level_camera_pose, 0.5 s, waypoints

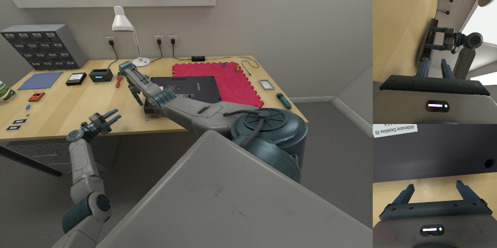R -294 580 687, 15 99 2, 3 1 -100, 110. L -387 534 496, 56 6 83, -6 -99 11, 33. Camera 1375, 0 78 62, 100 0 0
R426645422515599502503501400110 L403633374556506583494401511033

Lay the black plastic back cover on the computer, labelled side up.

R427649422515599503503502400110
